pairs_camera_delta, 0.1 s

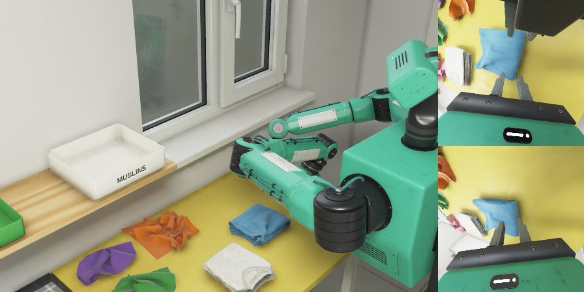R 169 147 1862, -17 99 -1, 59 10 80, 28. L 238 179 1804, -48 84 23, 59 11 80, 28. Base. Camera 1907, 0 -87 -49

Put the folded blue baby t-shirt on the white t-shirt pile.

R: position x=+2 y=+1 z=+3 rotation rx=-0.9 ry=-0.7 rz=+0.3 | L: position x=+2 y=+1 z=+4 rotation rx=-0.5 ry=-0.4 rz=+0.5
